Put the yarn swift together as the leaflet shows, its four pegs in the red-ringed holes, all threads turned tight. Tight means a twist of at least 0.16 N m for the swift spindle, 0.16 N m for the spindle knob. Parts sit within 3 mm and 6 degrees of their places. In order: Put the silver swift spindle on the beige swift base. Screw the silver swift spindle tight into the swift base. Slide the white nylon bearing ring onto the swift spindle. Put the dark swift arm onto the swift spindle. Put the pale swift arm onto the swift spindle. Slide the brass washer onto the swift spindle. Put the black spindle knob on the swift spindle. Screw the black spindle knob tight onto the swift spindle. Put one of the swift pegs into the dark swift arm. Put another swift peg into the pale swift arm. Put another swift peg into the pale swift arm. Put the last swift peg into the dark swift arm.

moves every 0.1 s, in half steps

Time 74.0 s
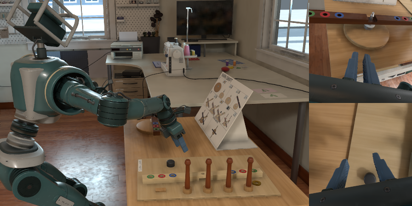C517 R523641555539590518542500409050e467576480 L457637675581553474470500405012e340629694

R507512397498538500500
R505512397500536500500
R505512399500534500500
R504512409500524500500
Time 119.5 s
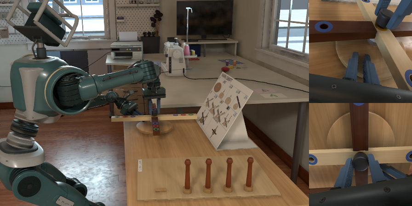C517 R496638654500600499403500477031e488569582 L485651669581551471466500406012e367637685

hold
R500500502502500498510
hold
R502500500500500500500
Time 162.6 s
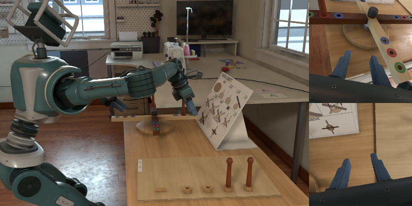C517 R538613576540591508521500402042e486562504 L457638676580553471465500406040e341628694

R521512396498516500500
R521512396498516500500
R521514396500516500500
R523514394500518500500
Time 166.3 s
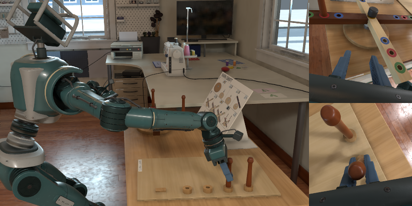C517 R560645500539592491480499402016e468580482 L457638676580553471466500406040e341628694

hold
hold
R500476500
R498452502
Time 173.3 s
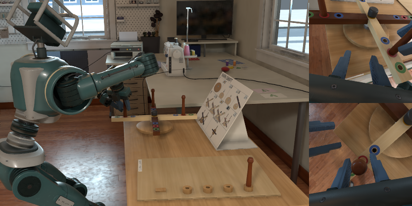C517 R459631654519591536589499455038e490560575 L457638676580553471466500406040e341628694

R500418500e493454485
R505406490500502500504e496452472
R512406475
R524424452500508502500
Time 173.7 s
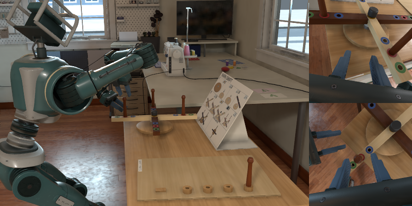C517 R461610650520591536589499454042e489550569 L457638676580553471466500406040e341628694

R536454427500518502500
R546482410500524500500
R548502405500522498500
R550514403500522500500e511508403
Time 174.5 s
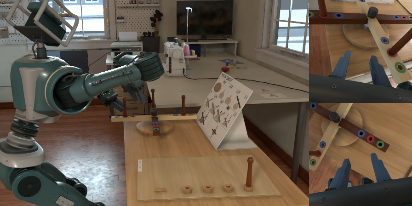C517 R481610611530591529570500428042e493553528 L457638676580553471465500406040e340628694

R560516408500524498500e479532401
R562516410500524500500e473536400
R564516412500524500500e468542407
R567518414500524498500e462542415
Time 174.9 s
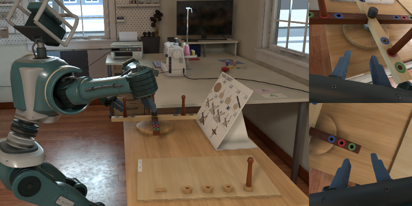C517 R495614592535591524556500417042e488561507 L457638676580553471466500406040e340628694

R569516416500526498500
R569514418500526500500
R571516415498524500500
R571516415498524498500
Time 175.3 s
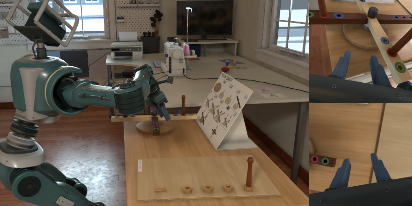C517 R510617574539590517540500408042e478571491 L457638676580553471466500406040e341628694

R569514418500524498500
R569514418500526498500
R569514418500526498500
R571516417500524498500
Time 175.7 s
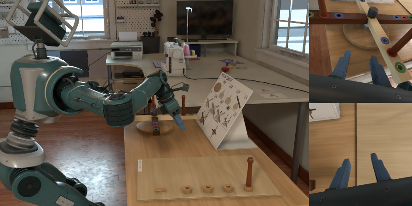C517 R525620556543590509522500402042e470577483 L457638676580553471466500406040e341628694

R569514420500524498500
R569514418500524498500
R569514418500524498500
R567516418500524500500
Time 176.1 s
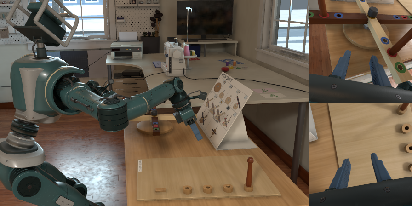C517 R538623540544590503507500400042e466579480 L457638676580553471466500406040e341628694

R569514418500526498500
R569514418498526498500
R569514418498524498500
R567514420500520498500
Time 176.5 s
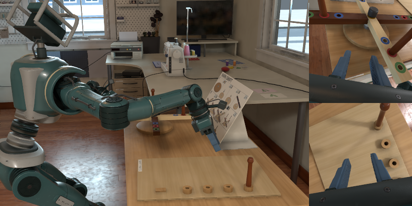C517 R552626522544590494488499401042e468579481 L457638676580553471466500406040e341628694

R567514422500516498500
R560512430500510498500
R553510441
R542508454500502500500
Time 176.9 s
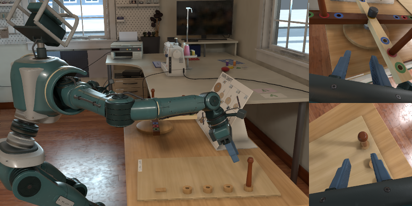C517 R567629505544589491480500402042e471578484 L457638676580553471466500406040e341628694

R529506467
R517504482
R507500493
R502500500
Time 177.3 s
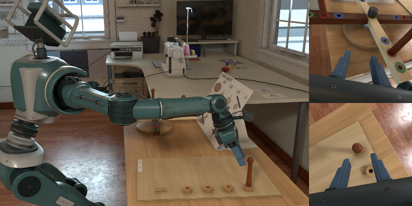C517 R570630502544589491480500402042e474577486 L457638676580553471466500406040e341628694

R500500500
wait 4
R498500502
hold
R500500500
hold
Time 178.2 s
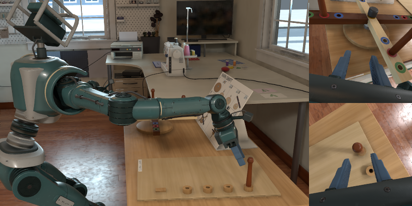C517 R569630502544589490480500402042e473577486 L457638676580553471466500406040e341628694

R502504500
R508516499
R518532496
R524544496
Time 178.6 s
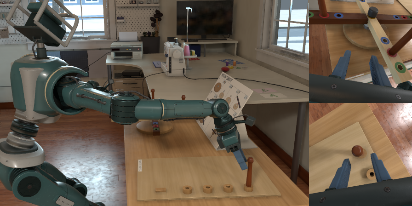C517 R571634502544589490480499402042e475577488 L457638676580553471466500406040e341628694

R526548496
R522542496
R518532496
R512522497
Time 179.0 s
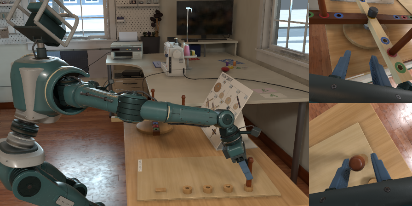C517 R576643501544589490480500402042e480578492 L457638676580553471466500406040e341628694

R508518499
R506510499
hold
hold
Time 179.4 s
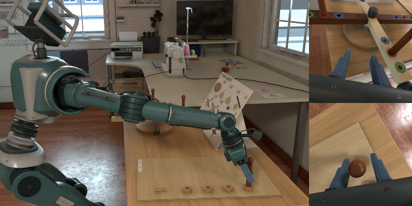C517 R577645501544589490480500402042e481579494 L457638676580553471466500406040e341628694

R500498498500500500460
R500498498500500500460
R500500500500500500460
hold
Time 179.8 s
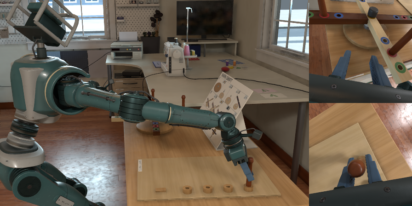C517 R577645501544589490480500402017e481578494 L457638676580553471466500406040e341628694

hold
hold
hold
hold
R500478500
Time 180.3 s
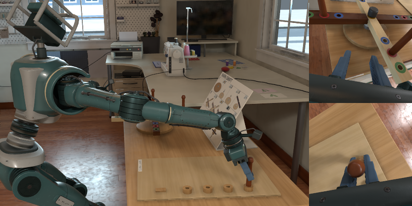C517 R577645501544589490480499402015e481579494 L457638676580553471466500406040e341628694

R496454502
R486438519500496500500
R473438539500492500500
R459456562500488500500
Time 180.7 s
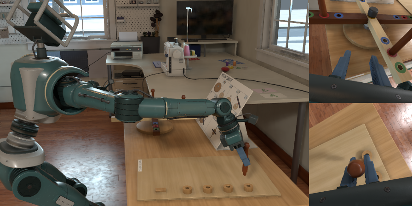C517 R573632506545589492484500401015e478577490 L457638676580553471466500406040e341628694

R447478581500484500500
R442490590500482500500
R440492592500480500500
R440492592500480502500
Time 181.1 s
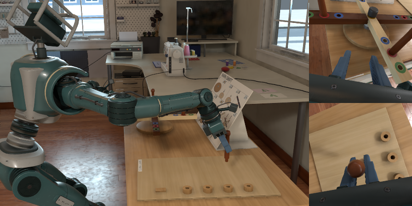C517 R561629525546589498497499400015e473577486 L457638676580553471466500406040e341628694

R440494592500482502500
R440492592500482502500
R438492594502480500500
R438492594502480500500
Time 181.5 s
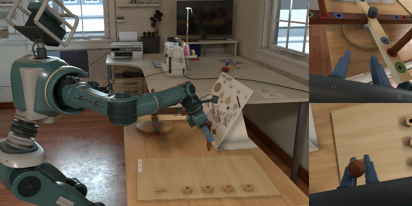C517 R548627545546589505511499401015e473577486 L457638676580553471466500406040e341628694

R440492592500482502500
R440492592500482502500e522486522 Le498500500
R440490592500482500500
R440488592500480500500
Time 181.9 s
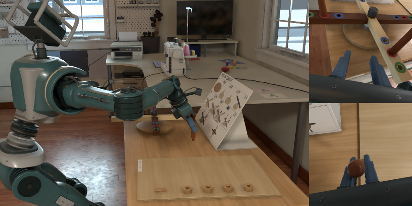C517 R535625565545589510524499403015e478575490 L457638676580553471466500406040e341628694

R438492592500480502500
R440492592500482500500
R440492590500482500500
R438490592500482500500e537478559
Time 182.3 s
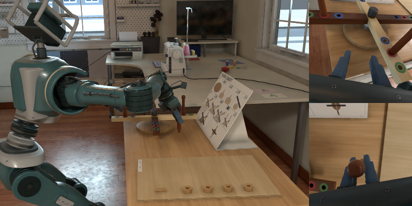C517 R522623584542589516537499407015e485572500 L457638676580553471466500406040e341628695

R438490592502482502500e536476563
R440490592502480500500e532476569
R440492590500480500500
R440490590500482500500
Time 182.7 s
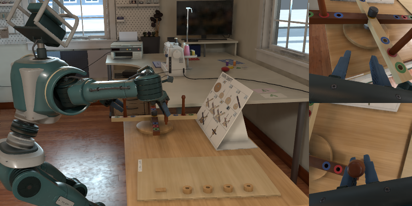C517 R509621604540589522550499413015e493567515 L457638676580553471466500406040e341628695

R442492588500482500500
R450510573500484500500
R463526554502488500500
R481532530
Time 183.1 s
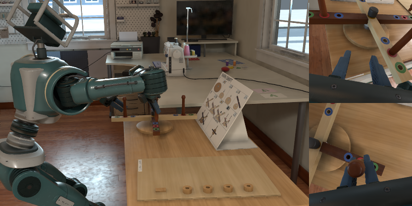C517 R500623617538589526558499419015e497567530 L457638676580553471466500406040e341628695

R493528513
R500516502
hold
R500500498
hold
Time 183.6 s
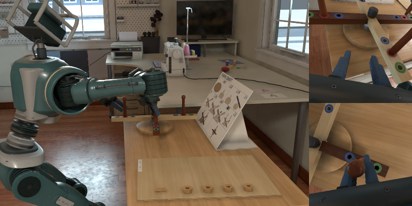C517 R499627618537589526558500419015e497568532 L457638676580553471466500406040e341628695

R500502500e500494500
R498508500e500496502
R496514500
R496514500
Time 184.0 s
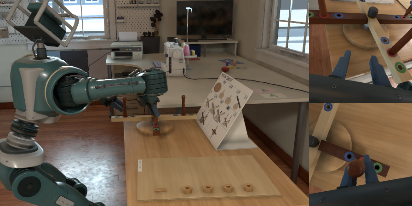C517 R498629618537589526558500419015e497568532 L457638676580553471466500406040e341628695

R500510500
R500508500
R500506500
R500506498
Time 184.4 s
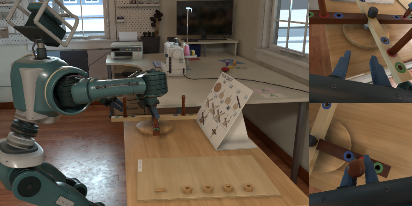C517 R498631618537589526558500419015e498569532 L457638676580553471466500406040e341628695

R500506498
R500506500
R502506502
R502506502
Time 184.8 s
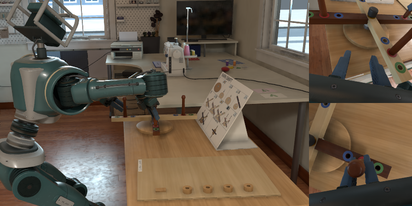C517 R498632618537589526558500419015e498570532 L457638676580553471466500406040e341628695

R500504500
R498506500
R498506500
hold
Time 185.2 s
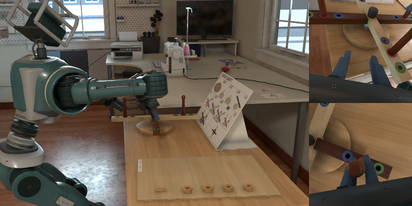C517 R498633618537589526558500419015e498570533 L457638676580553471466500406040e341628695

hold
hold
R500500500500500500523
hold
hold
